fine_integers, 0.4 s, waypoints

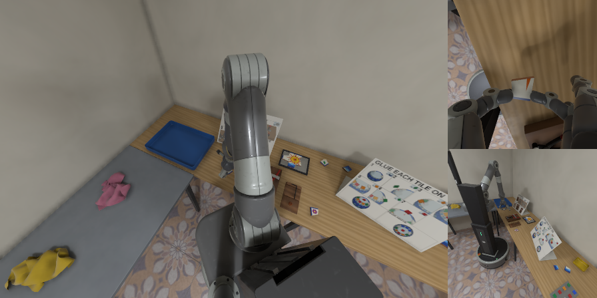R 418 -104 78, 9 -3 -100, 35 -94 6, 30, tips 0 -29 159, 30 101 174, 0 24 160, -30 101 174. Base. Head -25 53. Camera 8 126 922, 55 -26 -79, -42 -91 0
41750,-10438,7811,30481,5500,1263,2963,0,-2880,15858,3034,10144,17367,0,2413,16030,-3034,10134,17377,0,0,0,-4356,9171

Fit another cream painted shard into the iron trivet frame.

36654,-19439,10206,29202,6752,1989,1499,0,-1808,15401,3034,9926,17493,0,875,15332,-3034,9912,17505,3,-4,1,-4338,9171
